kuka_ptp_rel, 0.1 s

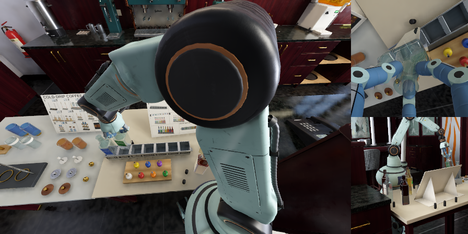R joints -38 17 105 -14 38 -139, 435 306 1071, 27 10 -96, -96 -9 -28, 21, tips 0 -19 146, 16 9 145, -16 9 145. Torso joints 305. Base. Camera 40 179 1552, 58 -26 -77, -41 -91 0

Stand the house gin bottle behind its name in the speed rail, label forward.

PTP_REL {A1 -0.42, A2 1.08, A3 -0.63, A4 0.39, A5 -0.78, A6 -0.80}
GRIP(6.5)
